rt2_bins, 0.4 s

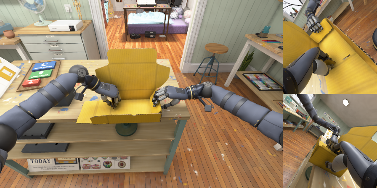R 555 -93 49, 1 64 -77, 0 77 64, 23, tips 15 31 123, 21 69 126, 4 69 124, -13 70 122, -27 71 109. L 594 132 18, 11 -2 -99, -2 100 -2, 0, tips 16 -42 122, 21 -53 125, 4 -52 123, -12 -50 121, -24 -49 108. Base. Head -1 42. Camera 128 -2 505, 75 -1 -66, -2 -100 0

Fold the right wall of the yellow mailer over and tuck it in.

0 128 127 117 129 129 128 203 129 129 128 128 128 127 128 130 128 128 128 128 129 126 127 128 128 128 128 128 128 255 128 128 128 128 128 128 128 128 128 128 128 128 128 128 128 128 128 128 128 128
